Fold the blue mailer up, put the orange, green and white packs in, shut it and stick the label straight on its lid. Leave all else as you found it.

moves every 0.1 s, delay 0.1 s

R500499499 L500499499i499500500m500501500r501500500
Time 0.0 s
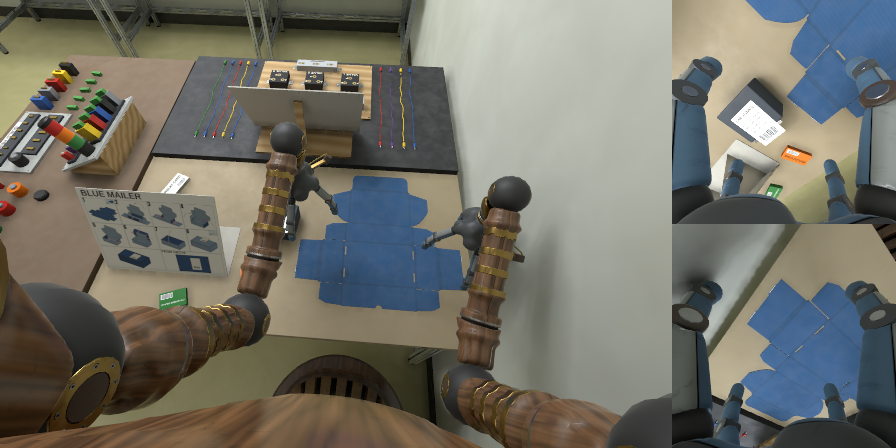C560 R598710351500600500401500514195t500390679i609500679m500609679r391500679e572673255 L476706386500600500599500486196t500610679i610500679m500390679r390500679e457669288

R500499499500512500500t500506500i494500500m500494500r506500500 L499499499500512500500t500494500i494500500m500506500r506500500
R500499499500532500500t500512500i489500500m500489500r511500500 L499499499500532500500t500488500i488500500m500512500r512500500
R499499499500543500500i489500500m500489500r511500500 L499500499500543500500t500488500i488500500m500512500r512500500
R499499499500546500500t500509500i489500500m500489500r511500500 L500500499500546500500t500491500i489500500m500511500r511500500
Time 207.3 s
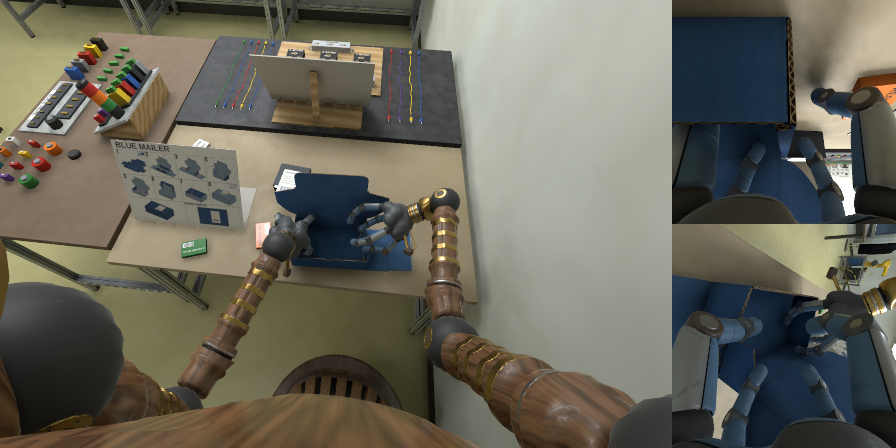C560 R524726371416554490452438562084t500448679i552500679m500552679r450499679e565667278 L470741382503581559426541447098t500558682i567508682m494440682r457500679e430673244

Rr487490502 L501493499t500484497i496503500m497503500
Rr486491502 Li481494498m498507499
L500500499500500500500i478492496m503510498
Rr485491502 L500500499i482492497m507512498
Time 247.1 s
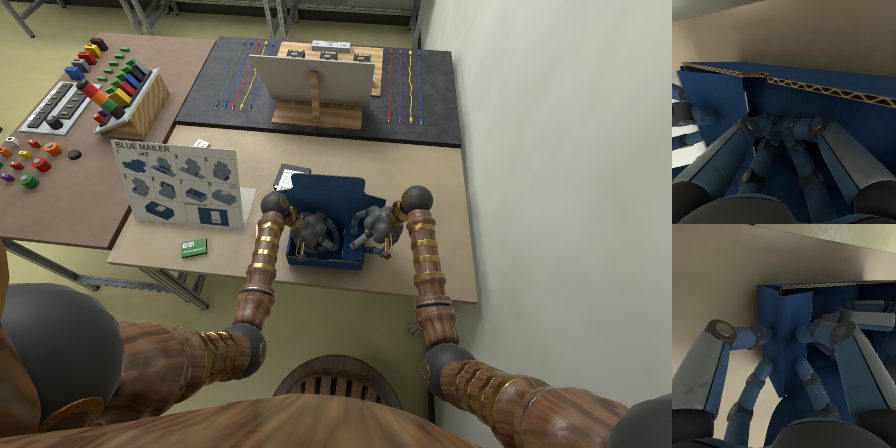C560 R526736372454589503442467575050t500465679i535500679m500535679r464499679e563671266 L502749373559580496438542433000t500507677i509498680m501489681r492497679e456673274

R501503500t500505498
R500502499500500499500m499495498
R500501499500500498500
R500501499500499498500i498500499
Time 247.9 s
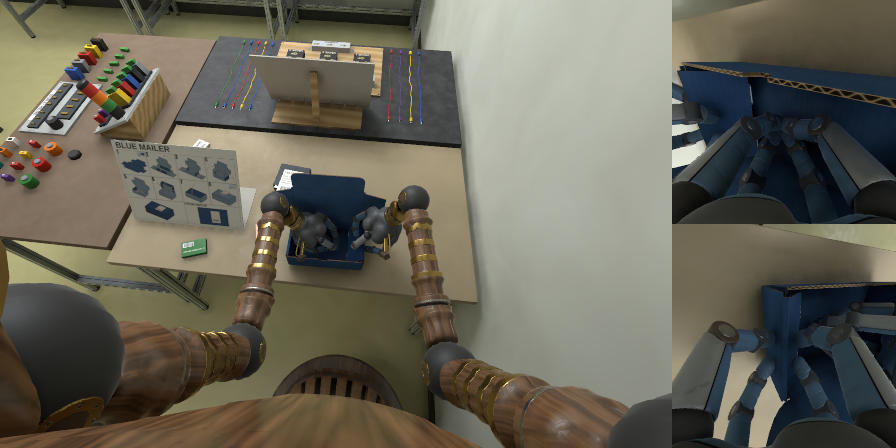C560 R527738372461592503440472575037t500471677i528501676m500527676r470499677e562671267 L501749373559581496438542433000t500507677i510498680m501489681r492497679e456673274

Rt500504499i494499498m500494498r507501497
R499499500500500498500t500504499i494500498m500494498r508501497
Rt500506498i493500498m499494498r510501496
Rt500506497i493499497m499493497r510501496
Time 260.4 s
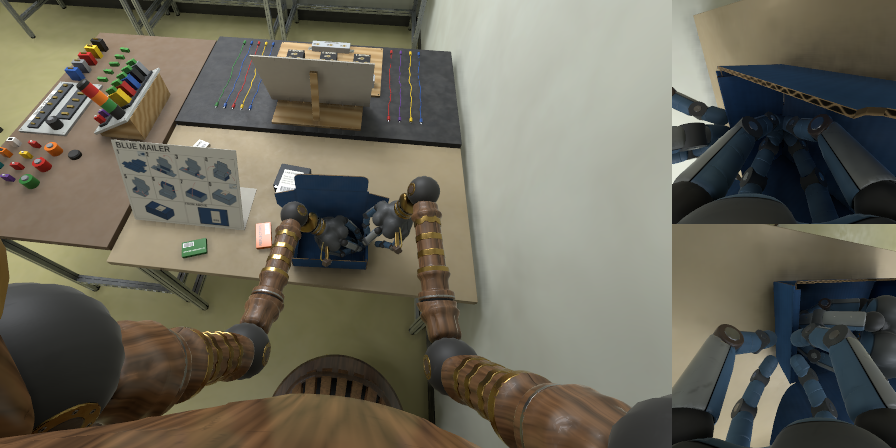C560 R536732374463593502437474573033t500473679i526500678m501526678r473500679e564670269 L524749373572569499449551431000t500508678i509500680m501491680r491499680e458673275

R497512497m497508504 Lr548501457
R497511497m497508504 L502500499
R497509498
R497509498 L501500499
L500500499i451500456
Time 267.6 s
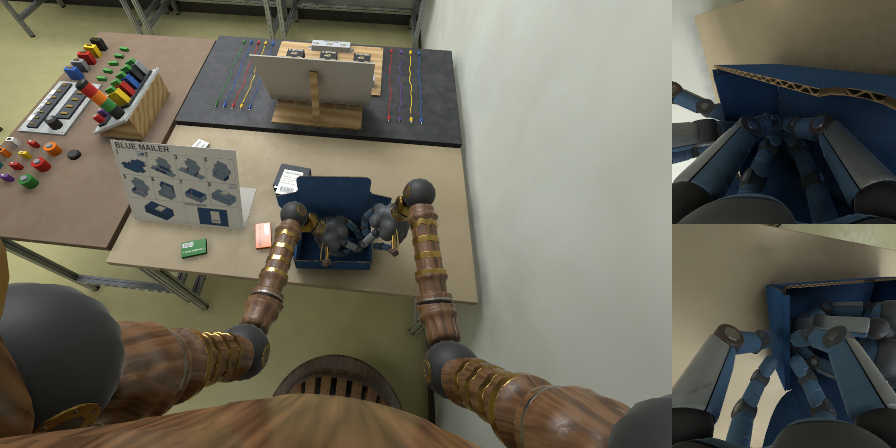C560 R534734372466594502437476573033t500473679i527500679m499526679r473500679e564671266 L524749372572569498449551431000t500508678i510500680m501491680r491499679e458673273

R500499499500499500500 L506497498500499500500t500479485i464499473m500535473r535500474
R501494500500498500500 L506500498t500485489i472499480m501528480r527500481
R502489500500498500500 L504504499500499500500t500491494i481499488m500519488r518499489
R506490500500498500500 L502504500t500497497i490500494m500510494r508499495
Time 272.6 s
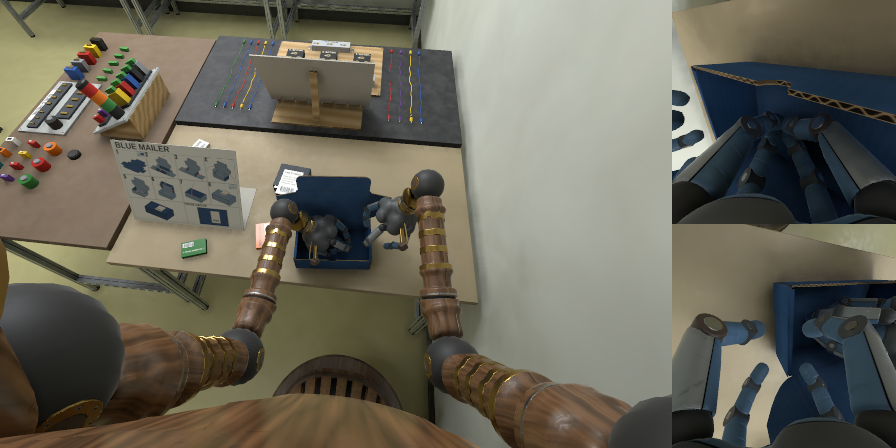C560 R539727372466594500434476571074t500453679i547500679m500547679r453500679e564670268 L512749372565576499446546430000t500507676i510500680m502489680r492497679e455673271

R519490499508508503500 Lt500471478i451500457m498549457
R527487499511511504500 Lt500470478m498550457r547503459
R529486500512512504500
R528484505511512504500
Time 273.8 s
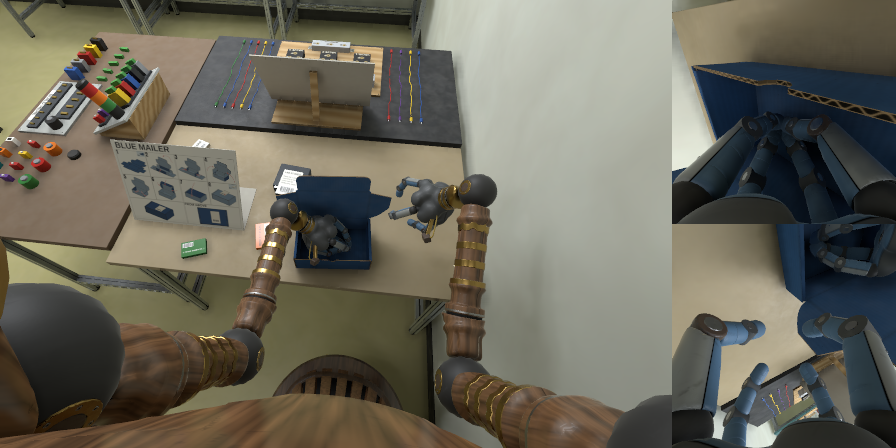C560 R559707386462584538461448576074t500453679i547500679m500547679r453500679e569673259 L512749372565576499446546430000t500506677i510499681m502489681r492497679e455673271

R489507509502500501500
R479514516503500503500
R476513506
R479508489
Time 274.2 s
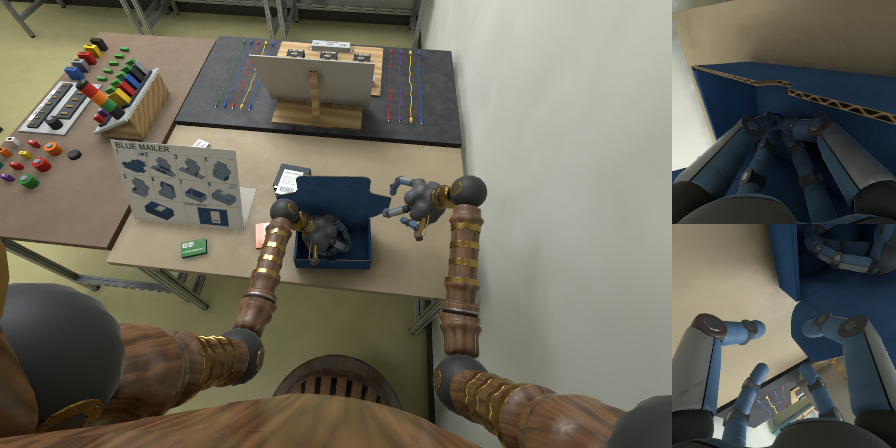C560 R552712389460582540462445575074t500453679i547500679m500547679r453500679e568672259 L512749372565576499446546430000t500506677i510500681m502489681r492497679e455673271

R487504477
R495501471
R495502471502500502500
R491503473504499504500
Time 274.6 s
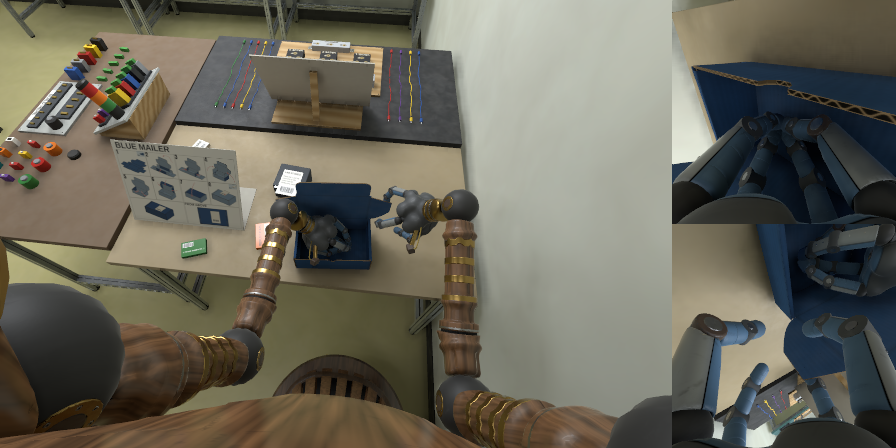C560 R548713377459581542463443574075t500453679i547500679m498548679r453500679e569674247 L512749372565576499446546430000t500506677i510499681m502489681r492497679e455673271

R485504477505499505500
R478503481505500505500m503499500
R473501487504500504500
R471500493503499503500m506497500
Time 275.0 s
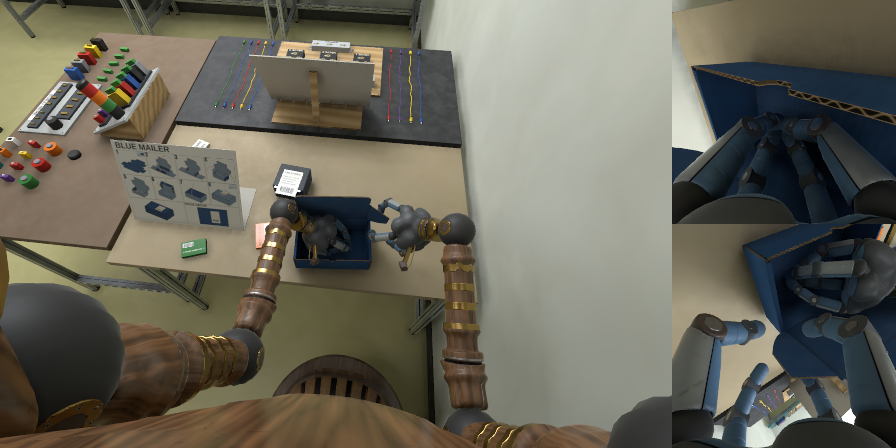C560 R541714371454576547467437570075t500453679i547500679m494548679r453500679e570675235 L512749372565576499445546430000t500506677i510500681m502489681r492497679e455673272

R470498501
R470498507
R472498514
R475498518m509503501
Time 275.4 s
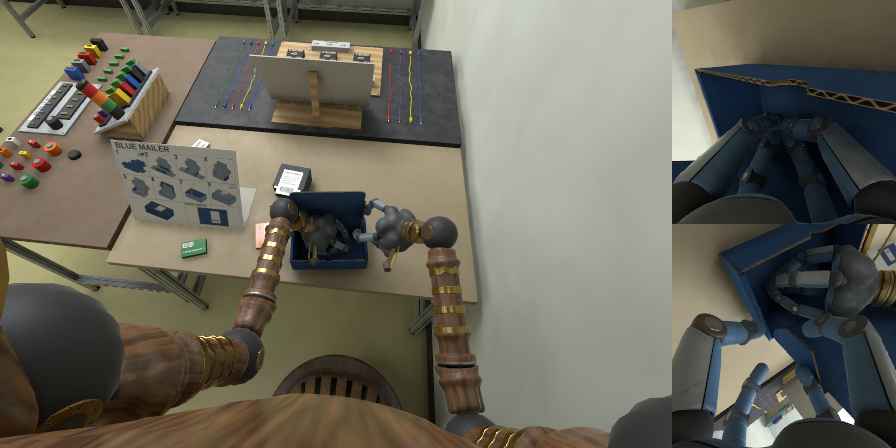C560 R529713374453574548469435569071t500453679i547500679m493544678r453500679e569675237 L511749373564576500446546430000t500506677i510500681m502489681r492497679e455673272

R478499522m510503501
R482500524m511504501 L502503498
R487501526m512504501
R490502526m509505501
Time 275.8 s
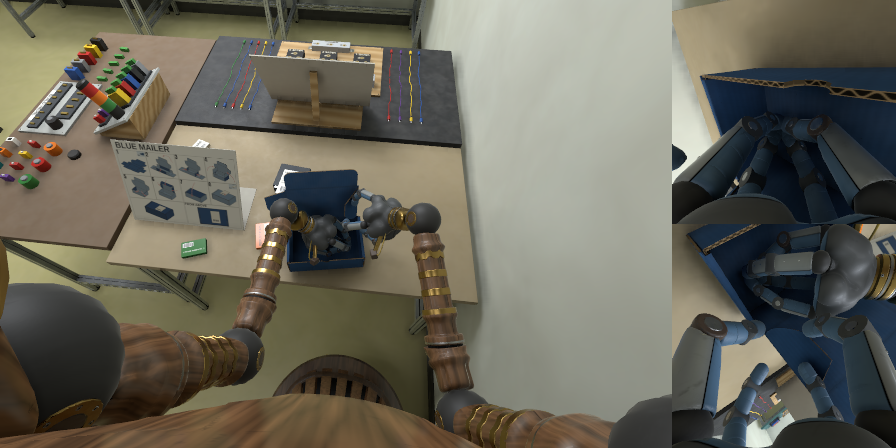C560 R522714385452574547468435569071t500453679i547500679m504544678r453500679e567674248 L512749373565576500446546430000t500506677i510500681m502489681r492497679e455673272

R495501517m505505501
Rm503506501
hold
R500498498m501506501
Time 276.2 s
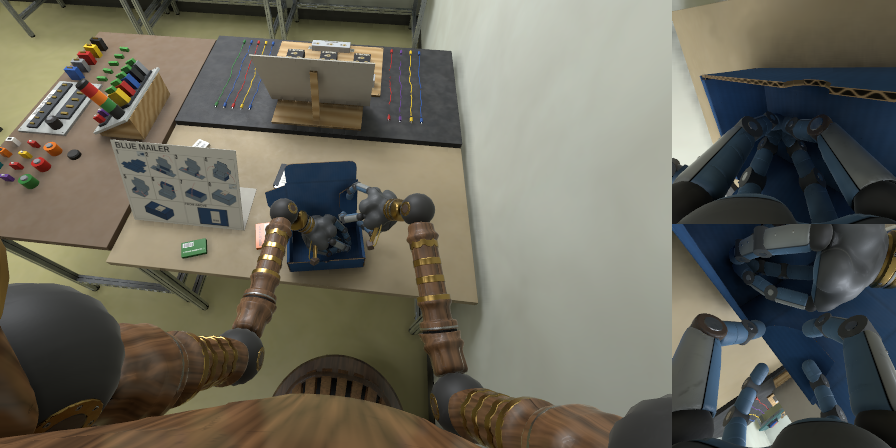C560 R521714388453574547468435569073t500453679i547500679m508546678r453500679e566674252 L512749373565576500446546430000t500506677i510500681m502489681r492497679e455673271

R499489494
R500480488m499505501
R502476483m498505502
R504476480m497504501
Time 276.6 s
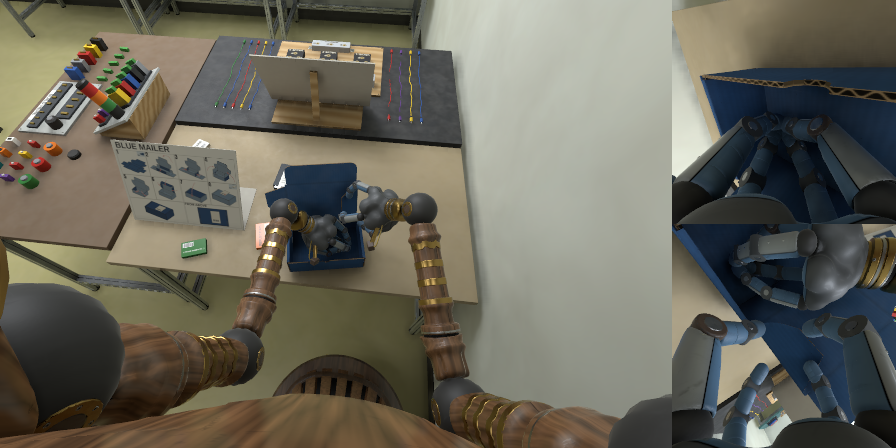C560 R522706382453574548468435569077t500453679i547500679m506550679r453500679e567674248 L512749372565576500446546430000t500506677i510500681m502489681r492497679e455673271

R511478474m496503501
R517482468m494499500
R520484466m495496499
R519485468
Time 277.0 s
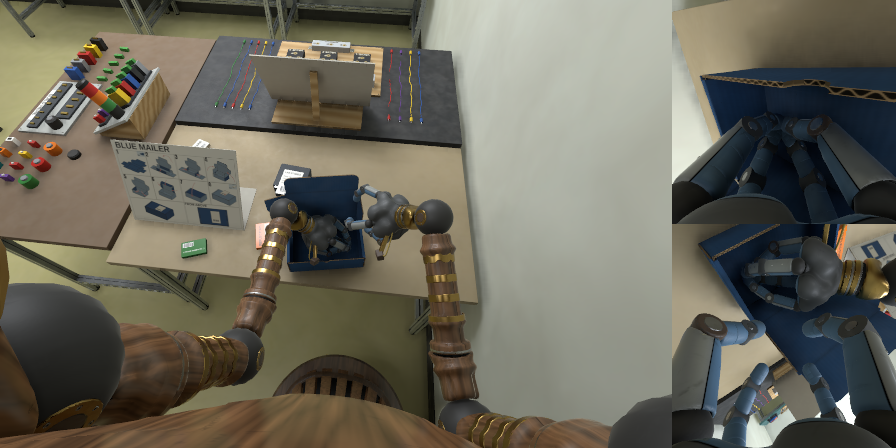C560 R528699371453574548468435569077t500453679i547500679m501550680r453500679e569675237 L512749373565576500446546430000t500506677i510500681m502489681r492497679e455673271

R512491480
R505497493
Rm500499500
R500500500
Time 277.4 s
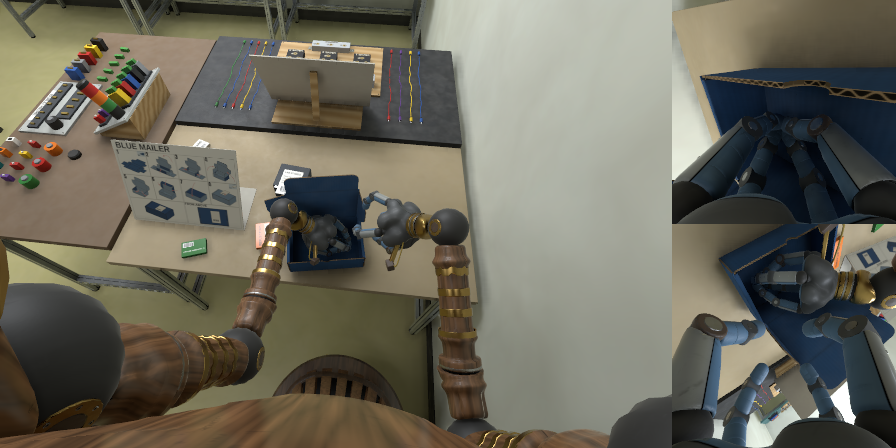C560 R531696366453574547468435569075t500453679i547500679m500548679r453500679e570675233 L512749373565576500446546430000t500506677i510500681m502489681r492497679e455673272

R503502500
R518512506500497500500 L501505499501500498500
R532524514500494500500 L501507499501500496500
R523533518500494500500 L501509499500500495500
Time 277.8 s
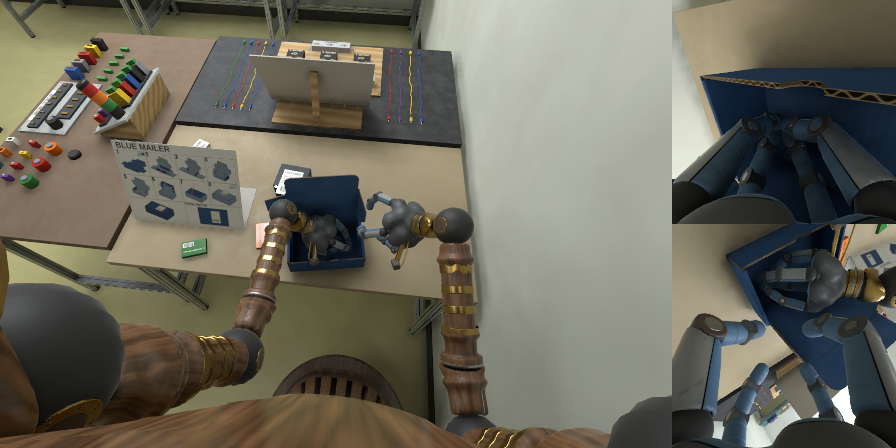C560 R538702370451574545464435567074t500453679i547500679m500547679r453500679e570675237 L512749373567574500447548430000t500506677i510499681m502489681r492496679e455673272

R503535518500496500500 L502510499500500495500
R483526510 L502510499500500497500
R471514502
R467505497500500499500 Lm497551455
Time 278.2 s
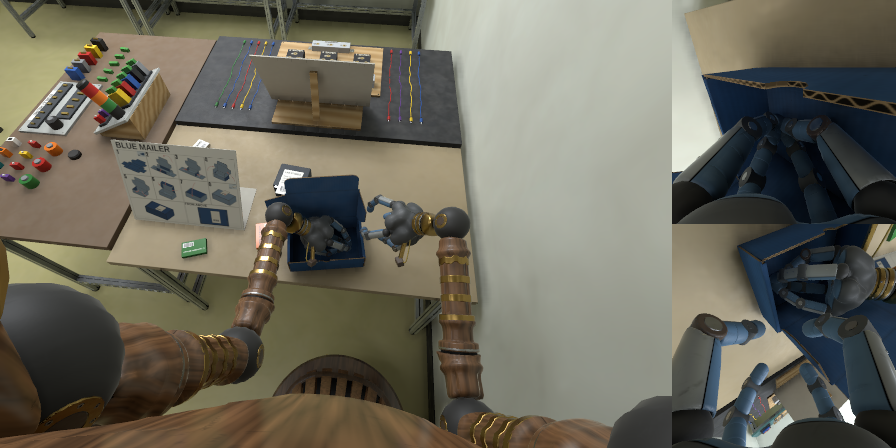C560 R533713375449574543462435566074t500453679i547500679m500547679r453500679e569675241 L512750373571570501450551430000t500505677i510499681m503489681r493495679e455673272

R469500498
R471498505
R473497514m502501500
R477498521
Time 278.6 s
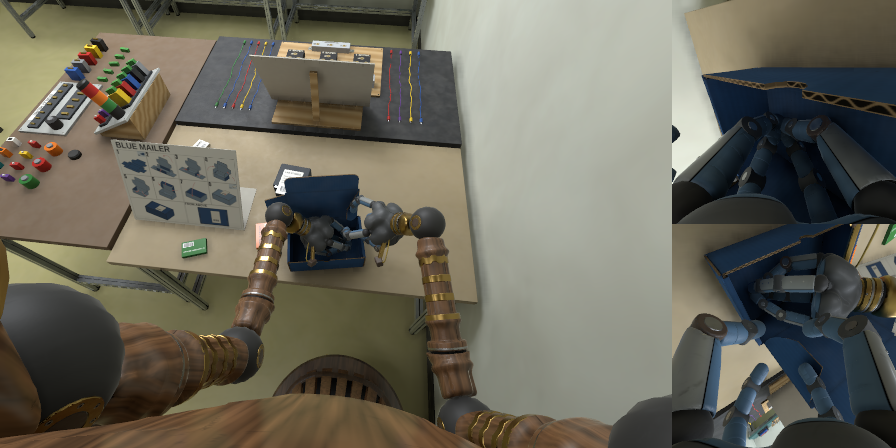C560 R520713377449575543462436566073t500453679i547500679m499546678r453500679e568675245 L512750374571570501450551430000t500505677i510499681m503489681r492495679e455673273

R480500525
R485501528
R490502527
R495502516m501503501
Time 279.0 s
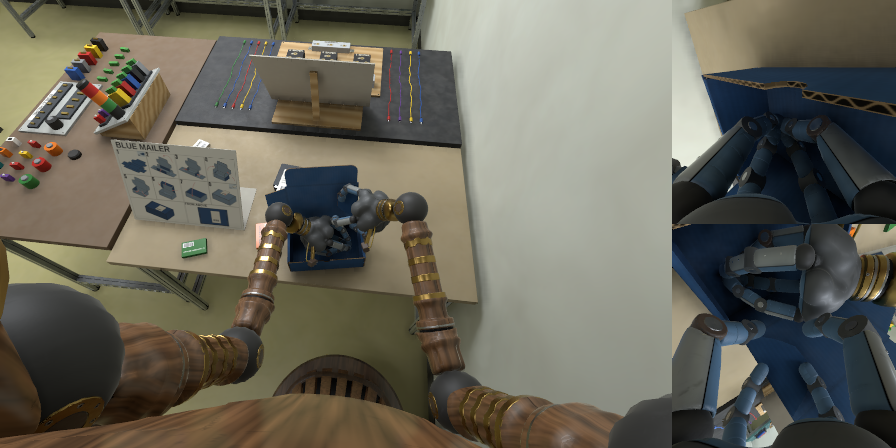C560 R513714389449575543461436566072t500453679i547500679m501545678r453500679e565673256 L512750373571570501450551430000t500505677i510499681m503489681r493495679e455673273

hold
Rm500504502
R500498499
R500489494m499504502
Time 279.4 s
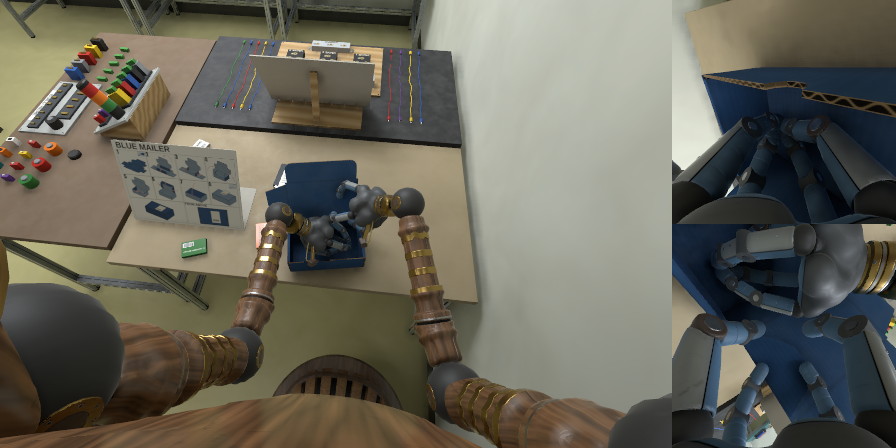C560 R513714390449575543461436566073t500453679i547500679m501546679r453500679e565673257 L512750373571570501450551430000t500505677i510499681m503489681r492495679e455673273

R501480488m499504501
R503476484
R506476481m499503500
R513479475m499502500
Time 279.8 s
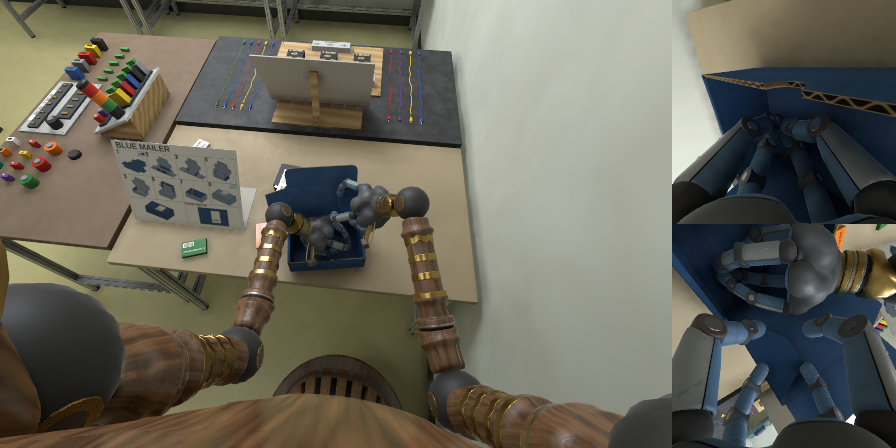C560 R515703382449574543461435566077t500453679i547500679m500550680r453500679e566674252 L512750373571570501450551430000t500505677i510499681m503489681r493495679e455673273

R520482470m499498499
R523484467m500497499
R522486469
R514492481
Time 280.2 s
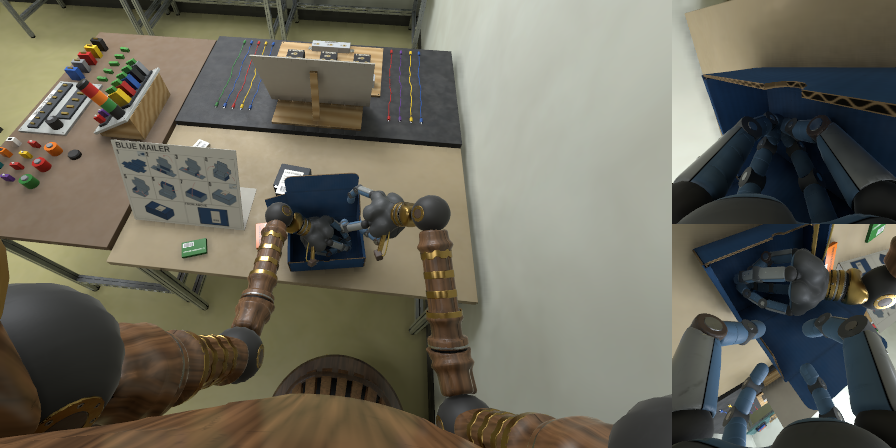C560 R523697370449574544461435566075t500453679i547500679m500548679r453500679e569675240 L512750373571570501450551430000t500505677i510499681m503489681r492495679e455673273

hold
hold
R500500500
R499500499499500499500 L501507497t500472478i451501456m497550456r546504459
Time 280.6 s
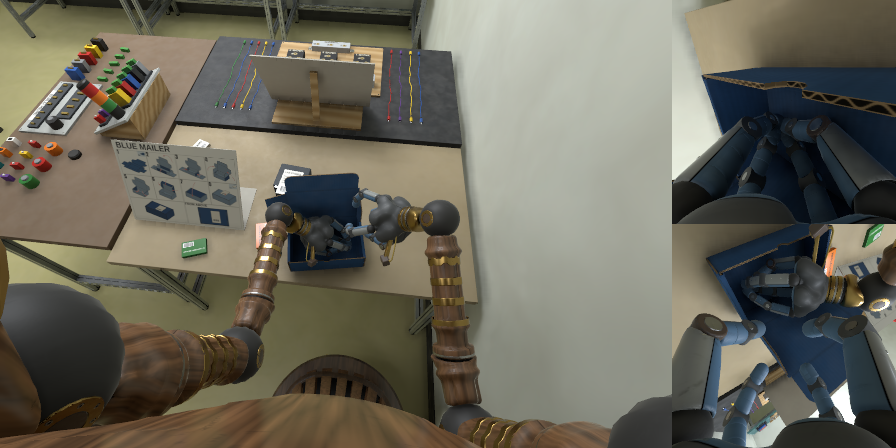C560 R525697369449575543461436566074t500453679i547500679m500547679r453500679e569675239 L512750373571570501450551430000t500505677i510499681m503489681r493495679e455673273

R493502496496498494500 L499501497t500483486i463501470m497537470r533504472
R487504494492495488500 L494493497499500502500t500504497i492501490m497509490r505504491
R483505493490494485500 L482484498499498506500t500515501i515501499m497486499r483504500
R482505492490494485500 L471477498499495511500t500518502i516500499m498484499r482502500
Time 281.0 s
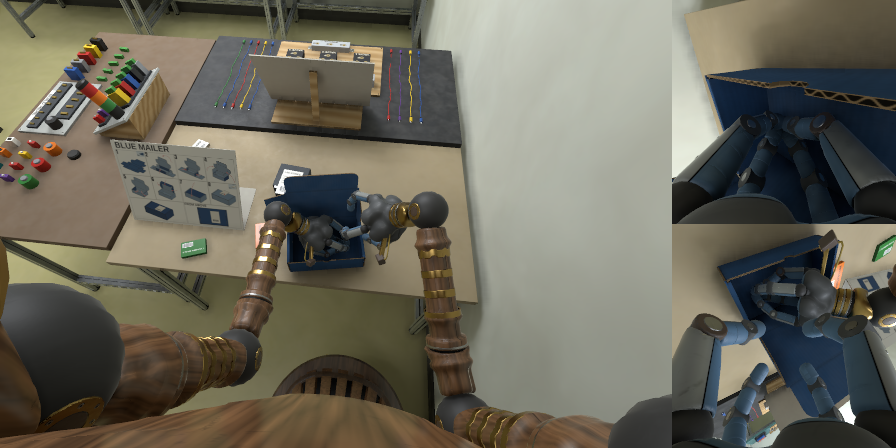C560 R520699366459585533449449569074t500453679i547500679m500547679r453500679e566674246 L508746372568574501449548429003t500511675i513501678m502488677r489498677e453674269

R482505491490493485500 L465476497499494514500
R483505491490493484500 L464475498499495514500
R483507493489494484500 L465471499499497513500
R482510495489494485500 L465468499499499513500t500501500
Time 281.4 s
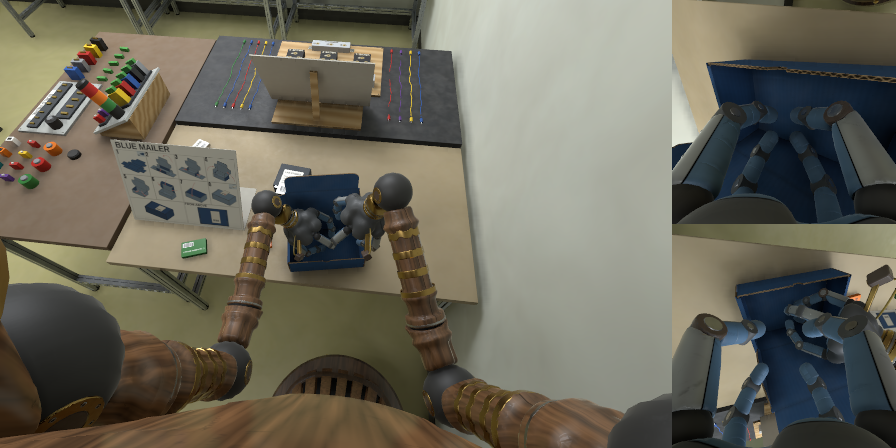C560 R513702362477596516433473569074t500453679i547500679m500547679r453500679e561672259 L492735372551586505446537424033t500526679i526500679m500474678r474500679e449674264

R481514497490494485500e479491531 L464469498499500512500
R480518500491494485500 L464473498499500511500
R479528508493495489500 L464486497499500508500
R482538518495497493500 L465498497499500504500
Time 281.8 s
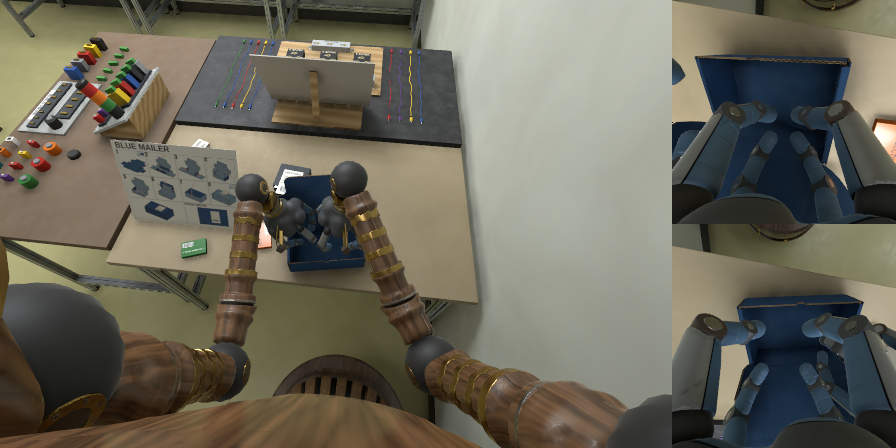C560 R504714364499600501424499565074t500453679i547500679m500547679r453500679e553668271 L474725370537593504441527424033t500526679i527500679m500474679r473500679e449674264

R487544522498499497500 L466505496499500503500
R492546522 L469507497
R498549515 L476509497
R502550509 L483509497500501501500
